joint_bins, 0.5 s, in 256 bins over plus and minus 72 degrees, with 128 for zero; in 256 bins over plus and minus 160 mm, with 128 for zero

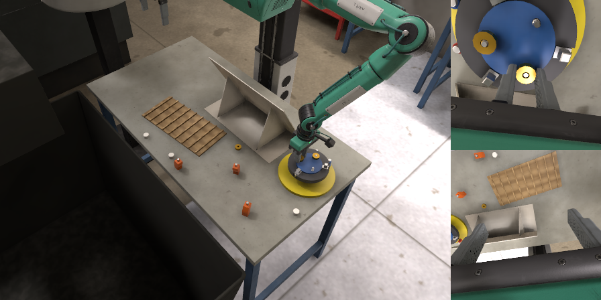R joints 90 16 -69 102 -85 111 -93, 501 5 1400, 0 0 -100, 0 -100 0, 110. L joints 5 91 -62 115 57 -40 -48, 270 516 955, 0 0 -100, 100 2 0, 25. Torso joints 908. Base. Camera 1043 1001 2023, -42 -50 -76, -76 65 -1

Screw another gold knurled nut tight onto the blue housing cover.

128 128 128 128 128 128 128 255 127 128 129 128 129 128 31 0 128 128 128 128
